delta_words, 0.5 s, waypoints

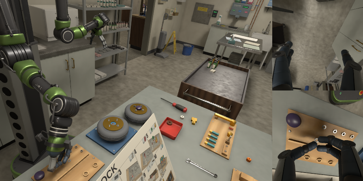R -216 612 438, 1 100 2, 17 -2 98, 0, tips 0 -10 129, 12 9 132, -12 4 129. L -275 454 1491, 7 99 12, -92 1 40, 126, tips 0 75 145, 12 -74 147, -12 -74 147. Base. Camera 648, 6 50 86, 99 -12 0

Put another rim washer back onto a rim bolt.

R right 3 up 39 away 3 ccw 3t500503498i500494497m500500500 L right 0 B500500500
